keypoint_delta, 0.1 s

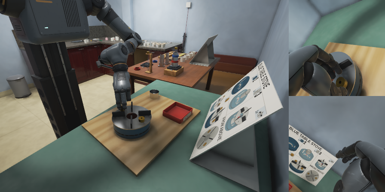R 69 -133 503, 0 100 0, 83 0 -56, 96, tips 17 -13 122, 29 106 123, 6 107 125, -18 107 121. L -104 323 531, 1 100 2, -24 -2 97, 28, tips 17 -24 124, 26 -69 125, 6 -69 125, -13 -40 67. Camera 424, 0 47 88, 100 1 0

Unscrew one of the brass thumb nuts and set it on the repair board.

R500500500 L503499501521501498476500497t500500500i500499500m500501500r500500500
